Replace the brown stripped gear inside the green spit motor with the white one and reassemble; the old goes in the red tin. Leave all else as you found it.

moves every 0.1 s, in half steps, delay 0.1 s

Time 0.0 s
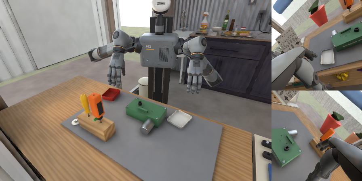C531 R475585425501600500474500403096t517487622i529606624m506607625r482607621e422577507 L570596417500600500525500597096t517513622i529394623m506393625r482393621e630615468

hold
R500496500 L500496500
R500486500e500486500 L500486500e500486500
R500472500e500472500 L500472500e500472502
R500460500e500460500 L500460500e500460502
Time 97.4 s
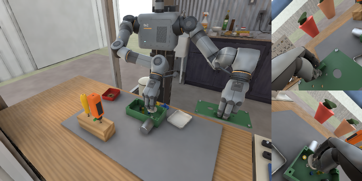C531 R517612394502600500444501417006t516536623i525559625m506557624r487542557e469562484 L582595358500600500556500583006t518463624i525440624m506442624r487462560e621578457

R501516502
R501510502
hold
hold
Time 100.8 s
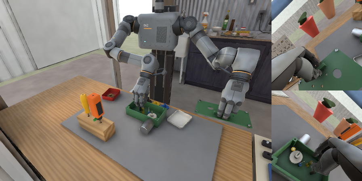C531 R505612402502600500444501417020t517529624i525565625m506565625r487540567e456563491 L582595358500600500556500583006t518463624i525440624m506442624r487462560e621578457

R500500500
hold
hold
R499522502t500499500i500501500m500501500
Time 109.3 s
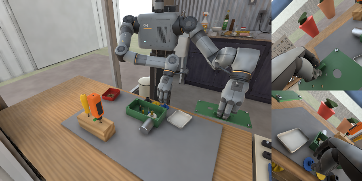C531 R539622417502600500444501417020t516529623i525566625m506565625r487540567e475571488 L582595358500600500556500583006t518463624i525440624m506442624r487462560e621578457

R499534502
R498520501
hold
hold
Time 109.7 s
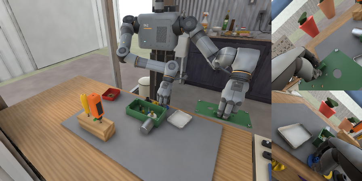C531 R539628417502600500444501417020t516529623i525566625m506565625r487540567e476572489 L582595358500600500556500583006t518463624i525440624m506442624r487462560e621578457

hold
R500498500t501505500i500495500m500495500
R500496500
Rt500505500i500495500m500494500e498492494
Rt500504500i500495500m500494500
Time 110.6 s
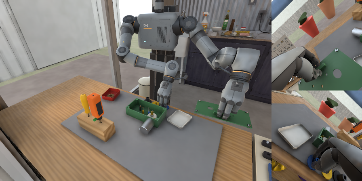C531 R539628417502600500444501417009t517533624i525559625m506558625r487540567e476571489 L582595358500600500556500583006t518463624i525440624m506442624r487462560e621578457

R499496502t502516495i499493498m500493497
R500488500t501514495i499492497r500500497
R500464500i499491497m500492497r500500497
R498438501r500500497
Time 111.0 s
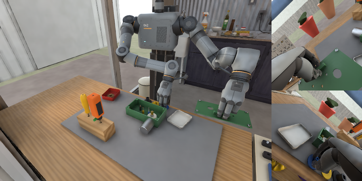C531 R539624417502600500444501417006t517536623i525559625m506557625r487540563e475571488 L582595358500600500556500583006t518463624i525440624m506442624r487462560e621578457

R493424496r500500497
R480426489
R457450475t501514495r500501497e473476491
R437478462e464480498
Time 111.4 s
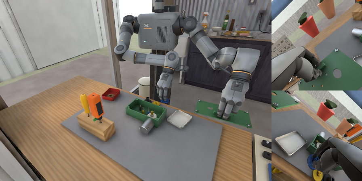C531 R536611416502600500444501417005t517536623i525559624m506557625r487540560e471566486 L582595358500600500556500583006t518463624i525440624m506442624r487462560e621578457

R422494452e461484503
R417502451r500501498e462486505
R425508455
R439510463
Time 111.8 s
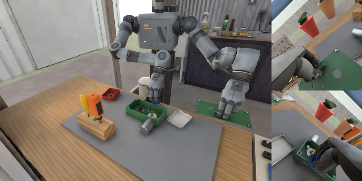C531 R520610405502600500444501417005t517536623i525559625m506557625r487542557e463563487 L582595358500600500556500583006t518463624i525440624m506442624r487462560e621578457

R465508479
hold
R499500502
hold
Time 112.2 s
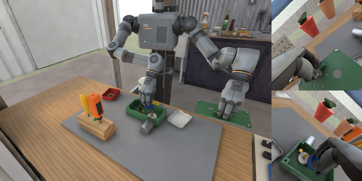C531 R514612401502600500444501417005t517536623i525559625m506557625r486542556e462563488 L582595358500600500556500583006t518463624i525440624m506442624r487462560e621578457

hold
hold
R500504500
R502510499
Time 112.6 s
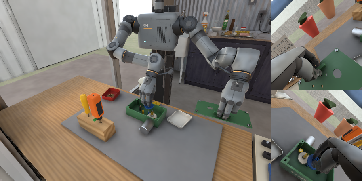C531 R514612401502600500444501417005t517536623i525559625m506557625r486542556e462563488 L582595358500600500556500583006t518463624i525440624m506442624r487462560e621578457

R502516501
R501516502
R498510501
hold
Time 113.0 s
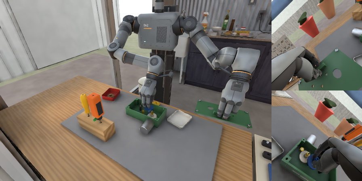C531 R514615402502600500444501417005t517536623i525559625m506557625r486542556e462565488 L582595358500600500556500583006t518463624i525440624m506442624r487462560e621578457

hold
hold
R501516502
R501534502
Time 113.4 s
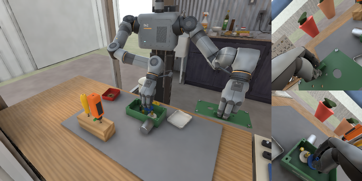C531 R514616402502600500444501417005t517536623i525559625m506557625r486542556e463565488 L582595358500600500556500583006t518463624i525440624m506442624r487462560e621578457

R500536500
R500526500
R500512500
Rt500514495m500493496r500501500
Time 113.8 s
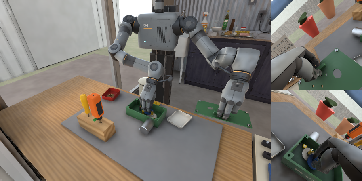C531 R514622401502600500444501417005t517536623i525559624m506557625r486542556e464567489 L582595358500600500556500583006t518463624i525440624m506442624r487462560e621578457

hold
hold
hold
Rt500510497i500494498m500495498
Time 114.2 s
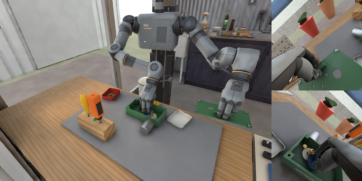C531 R514622401502600500444501417006t516536623i525559624m506557624r486543556e464567489 L582595358500600500556500583006t518463624i525440624m506442624r487462560e621578457

Rt500504499i500498499m500498499
R499498502t500499500i500501500m500501500
Rt500499500i500501500m500501500
Rt500499500i500502500m500502500
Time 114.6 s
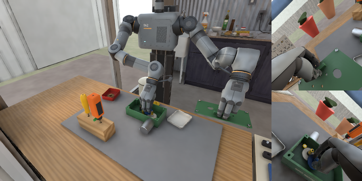C531 R514622402502600500444501417009t516534623i525560625m506558625r486543556e464567489 L582595358500600500556500583006t518463624i525440624m506442624r487462560e621578457

R500494500t500498500i500502500m500502500
R500468500t500494500i501506500m500507500r500499502e494484493
R501444504r500499505e487476491
R512440526i500503500r500499505
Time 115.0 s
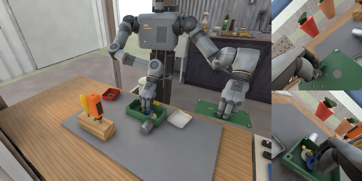C531 R514616402502600500444501417019t516529623i525565625m506564625r487542558e462564488 L582595358500600500556500583006t518463624i525440624m506442624r487462560e621578457

R528454552r500499505
R540476580r500499505
R549498596501500502500r500499504e494524516
R546518589r500499503e501526516
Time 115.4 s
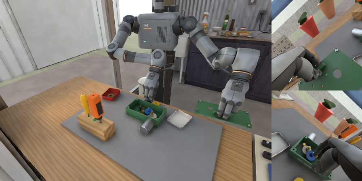C531 R521610417502600499444501417022t516528623i525566625m506566625r487541565e460567491 L582595358500600500556500583006t518463624i525440624m506442624r487462560e621578457

R536528567t501500500e504524515
R519522538
hold
R501502502
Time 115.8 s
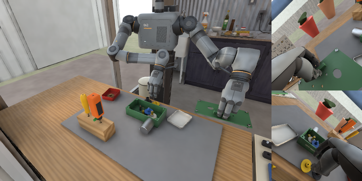C531 R526614426501600500444501417022t517528623i525566625m506566625r487540566e460571493 L582595358500600500556500583006t518463624i525440624m506442624r487462560e621578457

hold
R500504500
R500524500
R502548501
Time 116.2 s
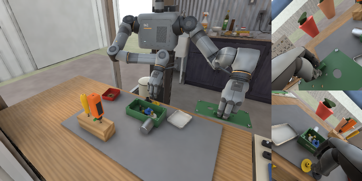C531 R526616426501600500444501417022t517528623i525566625m506566625r487540566e461571493 L582595358500600500556500583006t518463624i525440624m506442624r487462560e621578457

R502556499
R500552500
R498538501
R499526502e499504502
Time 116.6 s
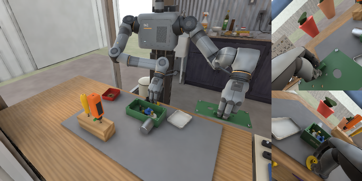C531 R526627426501600500444501417022t517528623i525566625m506566625r487540566e462574495 L582595358500600500556500583006t518463624i525440624m506442624r487462560e621578457

R501514502e498498499
hold
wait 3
R499498502t500504500i500496500m500495500
R499496502
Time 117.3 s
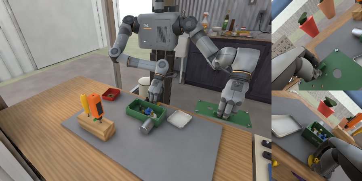C531 R527628426501600500444501417020t517528623i525565625m506565625r487540566e462574495 L582595358500600500556500583006t518463624i525440624m506442624r487462560e621578457

R500496500t500504500i500495500m500495500
Rt500504500i500495500m500495500
Rt500504500i500495500m500495500
Rt500504500i500495500m500495500
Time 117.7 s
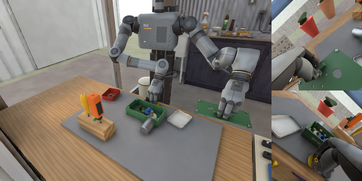C531 R527628426501600500444501417009t517533624i525559625m506558625r487540566e462574495 L582595358500600500556500583006t518463624i525440624m506442624r487462560e621578457

Rt500501500i500499500m500499500
Rt500507498i500497499m500497498r500500499
R498498501t501513496i500495498m500495497r500500497
R498490501t502516494i499493497m500493496
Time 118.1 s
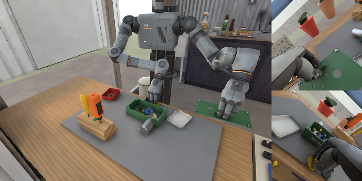C531 R527628426501600500444501417007t517534624i525558625m506557625r487540566e462574495 L582595358500600500556500583006t518463624i525440624m506442624r487462560e621578457

R501462502r500500497
R500434500i499491497m500492497r500500497
R491422492r500500497
R482428482t501514496r500500497e485472485
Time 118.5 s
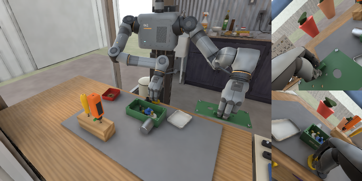C531 R526618425502600500444501417005t517535623i524558625m506556625r487540562e460571494 L582595358500600500556500583006t518463624i525440624m506442624r487462560e621578457

R464452462e482470489
R447478440r500501497e481474493
R436496429e484478494
R435502427e486480496
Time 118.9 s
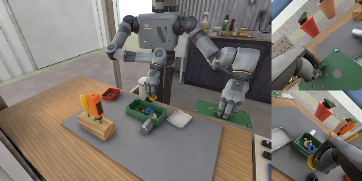C531 R518610416501600500444501417005t517535623i524557625m506556625r487541558e457566491 L582595358500600500556500583006t518463624i525440624m506442624r487462560e621578457

R439506434r500501499e492484494
R449508446e496488495
R470508469
hold
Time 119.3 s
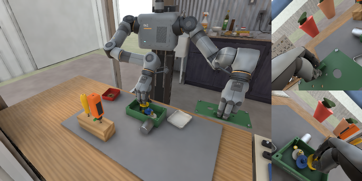C531 R506612403501600501444501417005t517535623i524557625m506556625r487542557e456563490 L582595358500600500556500583006t518463624i525440624m506442624r487462560e621578457

hold
hold
hold
hold
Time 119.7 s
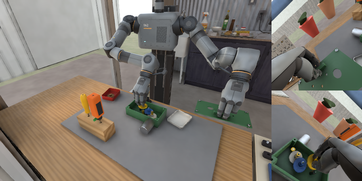C531 R506612402501600500444501417005t517535623i524557625m506556625r487542557e456563490 L582595358500600500556500583006t518463624i525440624m506442624r487462560e621578457

R500504500
R500510500
R501516502
R501520502
